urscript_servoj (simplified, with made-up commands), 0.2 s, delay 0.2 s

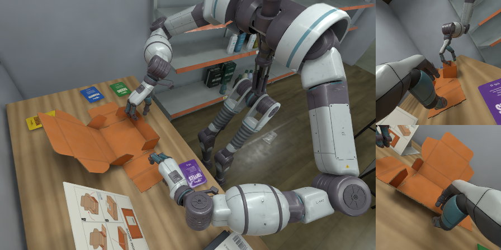R joints 47 55 -55 132 20 -75 60, 540 -164 851, 1 0 -100, 99 12 1, 33, tips 22 31 153, 30 85 155, 6 84 155. L joints 43 53 -41 97 128 -54 -85, 595 164 861, 6 -58 -81, -9 81 -58, 68, tips 21 -14 154, 30 -102 155, 6 -102 154. Torso joints 502. Base. Camera 804 499 1562, -46 -51 -73, -83 54 14
right: servoj([0.8248, 0.9556, -0.9643, 2.2958, 0.3562, -1.3083, 1.0504])
right: rq_move(184)
right: set_thumb([0.022, 0.031, 0.153])
right: set_index([0.030, 0.085, 0.155])
right: set_middle([0.006, 0.084, 0.155])
left: servoj([0.7584, 0.9208, -0.7083, 1.6973, 2.2287, -0.9498, -1.4750])
left: rq_move(109)
left: set_thumb([0.021, -0.014, 0.154])
left: set_index([0.030, -0.102, 0.155])
left: set_middle([0.006, -0.102, 0.154])
set_torso([0.502])
set_base([0.000, 0.000, 0.0000])

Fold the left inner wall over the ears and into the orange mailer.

right: servoj([0.8295, 0.9437, -0.9854, 2.2539, 0.3386, -1.2749, 1.0508])
right: rq_move(213)
right: set_thumb([0.022, 0.037, 0.153])
right: set_index([0.030, 0.077, 0.155])
right: set_middle([0.006, 0.074, 0.155])
left: servoj([0.7517, 0.9123, -0.7078, 1.6863, 2.2257, -0.9514, -1.4868])
left: rq_move(108)
left: set_thumb([0.022, -0.013, 0.154])
left: set_middle([0.006, -0.103, 0.154])
set_base([0.000, 0.000, -0.0004])
